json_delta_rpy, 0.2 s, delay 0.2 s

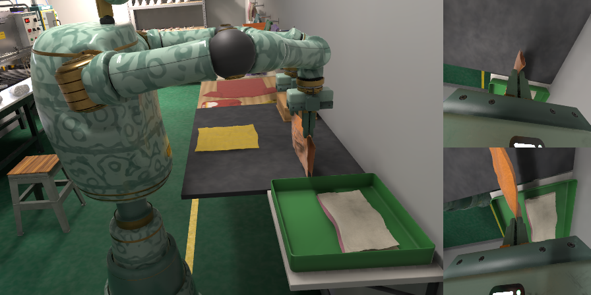R 546 -94 207, -1 -1 -100, 100 0 -1, 2. L 546 92 206, 0 0 -100, 100 -1 0, 2. Base. Camera 326 -967 583, -2 91 -42, 100 -1 -7

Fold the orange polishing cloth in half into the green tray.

{"right": {"position": {"x": 0.2, "y": -0.4, "z": -0.1}, "grip": 0.00}, "left": {"grip": 0.00}, "base": {"forward": 15.2, "left": -56.2, "turn_left": -0.1}}
